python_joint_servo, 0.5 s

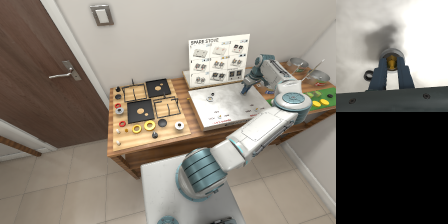R joints 78 77 72 61 -70 81 146, 484 -516 93, 1 0 -100, -22 97 0, 15. Torso joints 547. Base. Head -14 54. Camera -6 133 728, 57 -14 -81, -24 -97 0
arm.servo_j([1.369, 1.338, 1.264, 1.064, -1.214, 1.418, 2.549])
arm.gripper.move(0.015)
torso.move(0.547)
base.move(0.000, 0.000, 0.000)
head.move(-0.237, 0.948)

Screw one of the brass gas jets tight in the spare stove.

arm.servo_j([1.369, 1.338, 1.263, 1.063, -1.214, 1.418, 2.552])
arm.gripper.move(0.026)
